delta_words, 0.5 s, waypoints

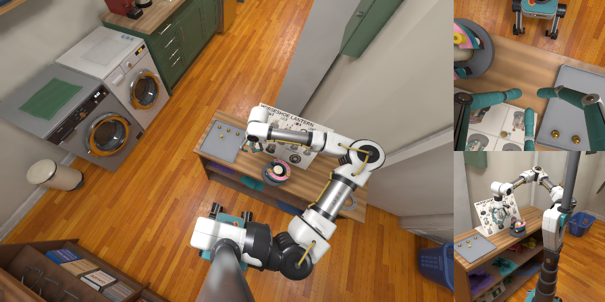R 129 850 401, 1 100 -1, -79 1 61, 27, tips 0 -20 199, 17 10 200, -18 10 199. Base. Camera 1014, 0 91 42, 100 0 0

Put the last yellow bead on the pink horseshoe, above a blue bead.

R left 152 down 58 away 152 tipaway 1 close 1t500500500i500500500m500501501 B500500500
